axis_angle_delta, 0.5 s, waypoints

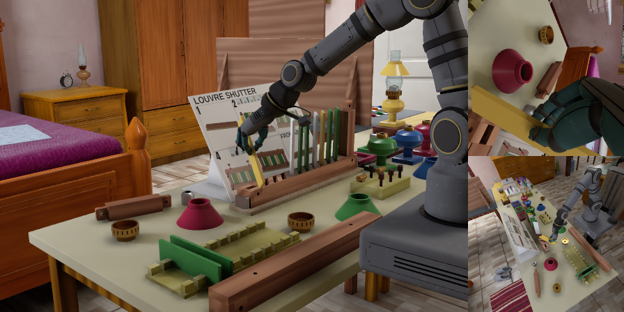R 540 43 171, 39 -39 -83, 54 83 -13, 3, tips 13 31 104, 20 46 105, 5 46 105. Base. Camera -262 1007 479, 64 -72 -25, -75 -66 -3

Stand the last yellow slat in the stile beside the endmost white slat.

position: 1.2 -13.0 0.2; rotation: -0.41 -0.84 -0.36 31.7; gripper: 0.0; thumb: 0.1 1.0 -0.4; index: -0.1 -0.5 -0.1; middle: 0.0 -0.5 -0.3
base: 0.0 0.0 0.0
